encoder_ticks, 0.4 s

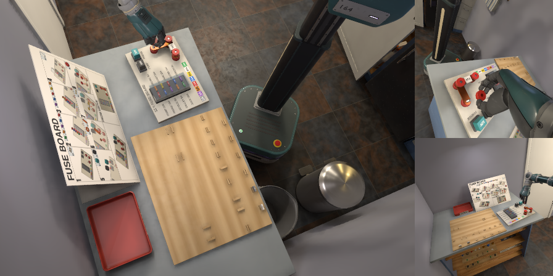R joints -39 53 47 77 96 -100 -114, 202 -556 103, 2 0 -100, 22 98 0, 20, tips 16 29 124, 24 65 125, 7 64 125, -10 43 56, -22 42 51. Torso joints 872. Base. Camera 796 -244 1045, -32 -2 -95, -31 95 8
1609,2654,2584,2919,3143,905,754,20,16,29,124,24,65,125,7,64,125,-10,43,56,-22,42,51,872,0,0,2048

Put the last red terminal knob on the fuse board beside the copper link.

1590,2657,2581,2887,3140,902,695,5,16,43,120,23,58,124,6,58,123,-10,42,56,-22,42,51,872,0,0,2048
